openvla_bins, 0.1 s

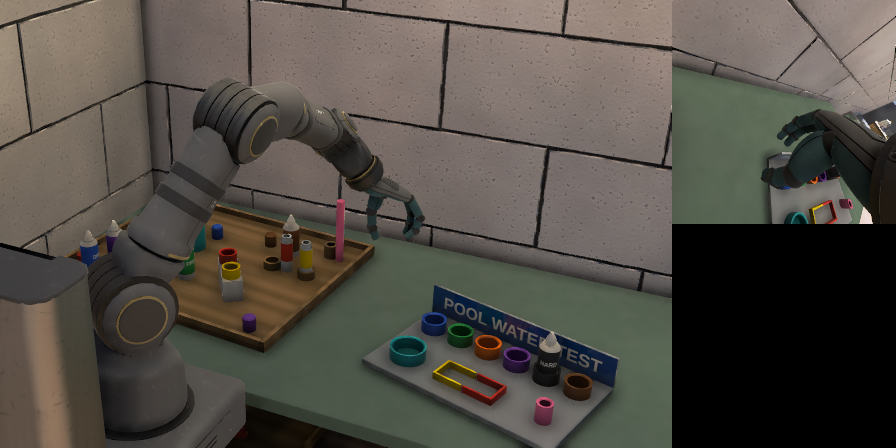R 94 14 1552, -1 90 44, 98 -8 19, 43, tips 12 12 104, 20 67 105, 5 68 105. Base. Camera 1692, 2 -90 -44

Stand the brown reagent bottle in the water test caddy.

114 120 140 128 125 126 138 128 128 128 128 128 128 128 128 128 128 128 128
